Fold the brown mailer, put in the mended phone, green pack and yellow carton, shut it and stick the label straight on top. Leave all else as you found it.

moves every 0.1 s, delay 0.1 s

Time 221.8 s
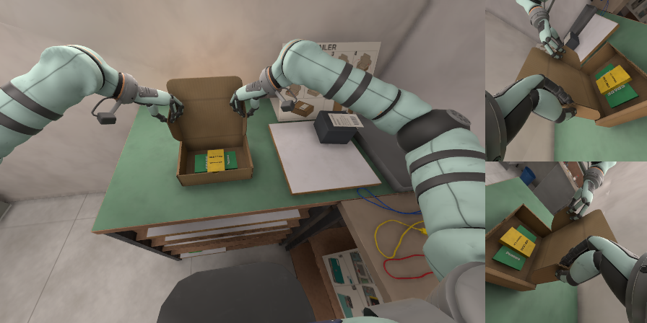C553 R500578352490598519402488513004t512528603i517537602m504552603e589552307 L449578343503598520411512456005t512470603i517461603m504443604e384555269 E492544

R498498498t503520492i498487494 L503498499i499514493m500503500
Rt503520492i497485493m500496500 Lt504480491i498516492m500503499
Rt503522491i498484492m500497500 Lt504478491i499517492m500503500
Rt503523490i497483491m500496500
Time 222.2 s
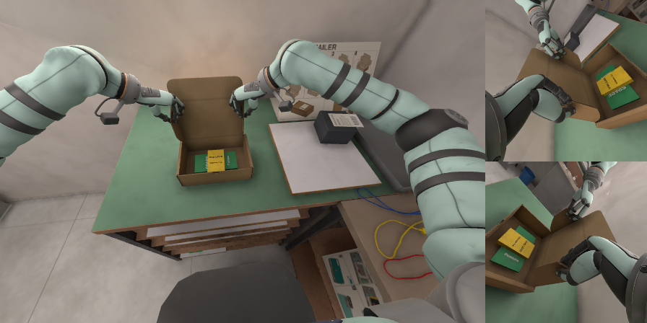C553 R499578352490598519402488514001t512528603i518537603m504546602e588552307 L450578343503598520411512455002t512470603i517461603m504449602e385555269 E492544

Rt504524490i497483490 Lt504476490i498518491m500502500
R500500497501500500500t504525490 L502500497501500501500
R500501493503500500500 L505501494503500501500
R500503488506499501500 L507503489506501501500t505474488i498517490
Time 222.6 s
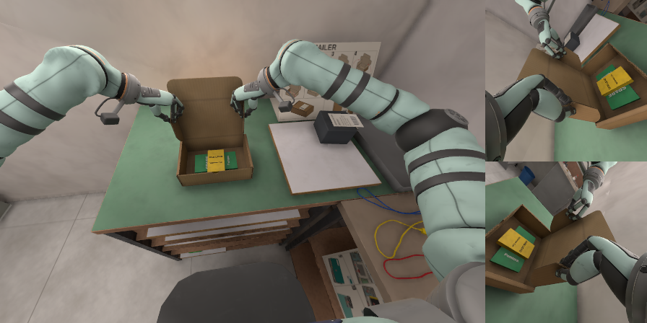C553 R499578352490598519402487514000t512528603i518536603m504543602e589552307 L450578343503598521411512455001t511470604i517462604m504451602e385555269 E492544

R500505484509499501500 L507506485509501501500
R501509481512500501500e514507492 L506509483512500502500
R502512480514500502500 L505511481513500502500
R502516480515499502500 L504516480515501503500
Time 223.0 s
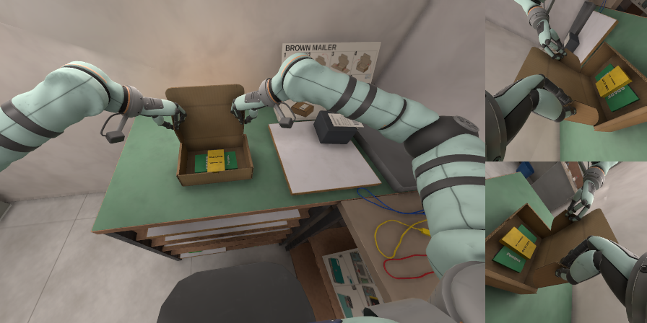C553 R499581346488594532402484512000t512528604i518537604m504542602e594554305 L452580338501594534411516457001t512471604i517462604m504451602e381558264 E492544

R502521482517499502500 L504520482517501503500
R501525486518498501500 L503524486517502504500
R501526490517496500500 L502525490517504505500
R500527495517494498500 L502526495516505506500
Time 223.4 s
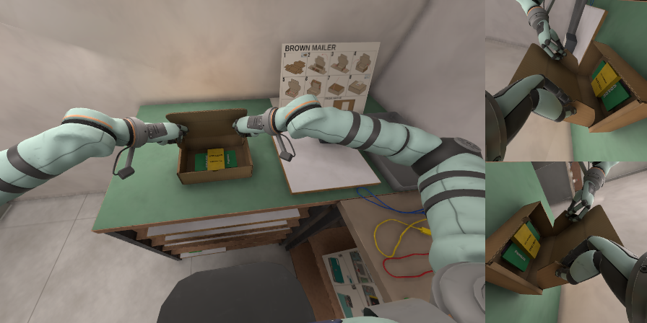C553 R500588340485583554403478506000t512528604i518537604m504542602e600564300 L454588332497583556410522463001t512470604i517461604m504451602e377567255 E492544

R500527498517495498500 L501525498515505507500
R500524500515496498500i497482489 L501523500514505507500t504475489i498519489m500501500
R500521501512496497500 L500520501512504506500
R499517502509497498500 L500516502509502504500
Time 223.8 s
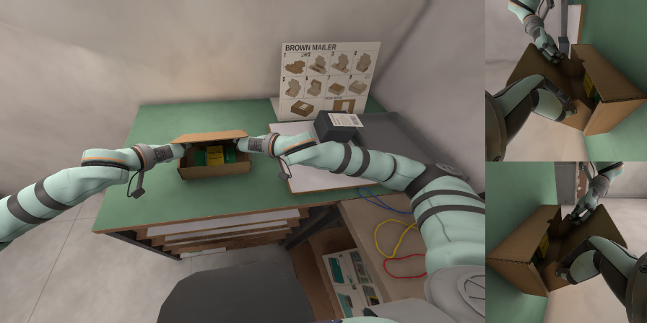C553 R500598338481567571402479494000t512528604i518537604m504542602e602577293 L454598330495568573406521474001t513470604i517461604m504452602e378579248 E492544

R499512503507498499500 L500512503506501503500
R499507502504499499500 L501507502503501503500
R500504501
hold
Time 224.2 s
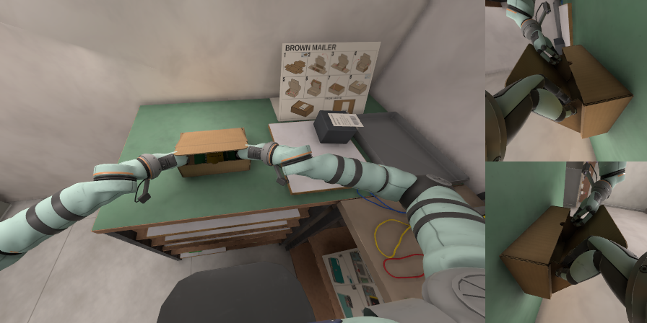C553 R500603339479560578402481489000t512528604i517537604m504542602e602582290 L454603331494560580404519478001t513471604i517461604m504452602e380584245 E492544

R500501501500500499500
Rt504522492i497483490 Lt502478491i498518490
Rt502510497i499492496 Lt501489497i499508496
Rt500500499i500501500 Lt500501500i500499500
Rt500499499m500501500 L500500501m500499500
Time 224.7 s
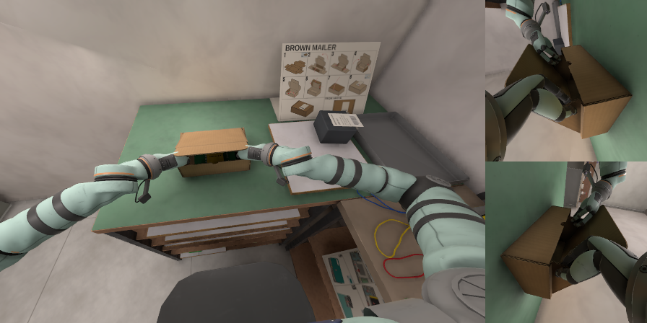C553 R500603339479559578402481488000t512528604i517537604m504542602e602582290 L454603331493559580404518479002t513471604i517461604m504452602e380585245 E492544

Rt500499500i500501501m500502500 Lt501501499i501499500m500498500
Rt501499500i500502501m500503500 Lt501501499i500498500m500497500
Rt501497500i500504500m500505500 Lt501502499i500496500m500495500
Rt501496500i501511500m500507502 L500499499500500500500t501502500m500497501
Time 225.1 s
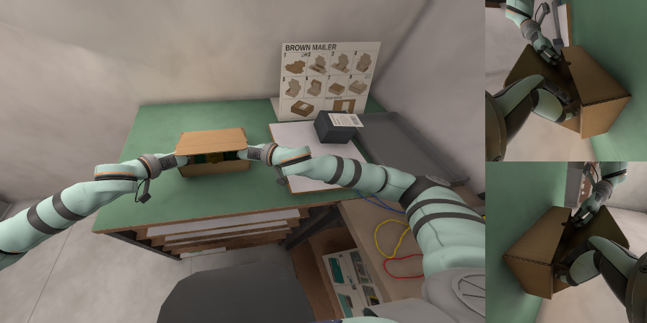C553 R500604339480560578402482489005t511524604i517540605m504544602e602582290 L454603331493560580404518479007t513475604i517459604m504450602e380584245 E492544

Ri501513501m500506503 Lm500500501
Rt502499501i500512501m500505503 Lt501500500m500503500
R500499499i500507500m500504502 Lt501500500i500497501m500502500
R502497495t502495501i500508500m500508501 L500497495t501506500i500485501m500493501
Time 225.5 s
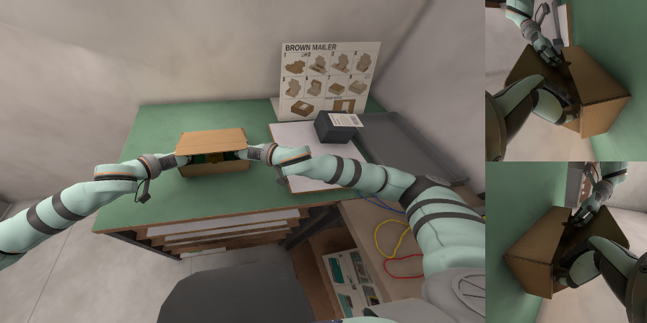C553 R500604339480560578402482489018t511520604i518550605m504551604e602582290 L454603331493560580404518479013t513478604i517456604m504448603e380584244 E492544

R505495490t502494500i500507499m500508500 L499495489t501512500i500483501m500486502
R507494482 L499494481t501514500i501481500m500485502
R509494476t500500499 L499494475t500509500
R514497481t499503499i500501500 L493496478t500501500
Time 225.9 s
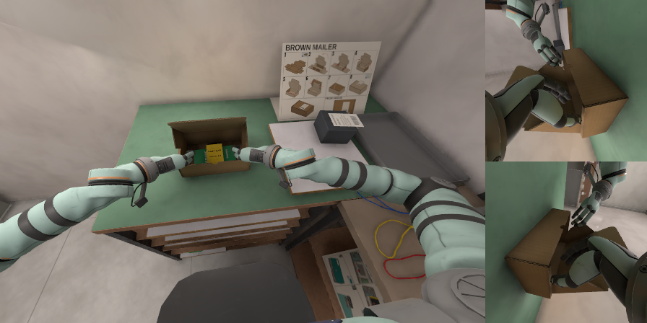C553 R502602335480560578402482489032t514514605i518559605m504560605e605582288 L454602327493560580404518479038t513488604i517439606m504437605e378584241 E492544

R521500491t499502500i500503500m500502500 L483501485m500498500
R530494501495502501500t499495500i500508500m500508500 L472502495494501501500t500497500
R537483510488504503500t500488500i500513500m500513500 L463500504486502503500
R530478511486507505500t500484500i500516500m500516500 L465494519483501503500
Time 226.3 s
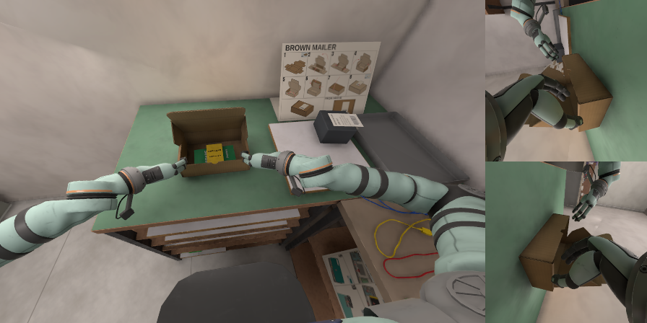C553 R511601331480562576402481490035t513515604i518563605m504563605e613577283 L446602320494563578404517479045t513490604i518432605m504433605e372576234 E492544

R516479507486510506500t500482500i500517500m500517500 L474488534482500501500e501452532
R506479504485511507500t500485499i500515499m500516500 L484484545483500501500
R503476503486511507500t500489499m500511500 L490482550483500500500
R501473503486511506500i500504499 L495484551483500500500
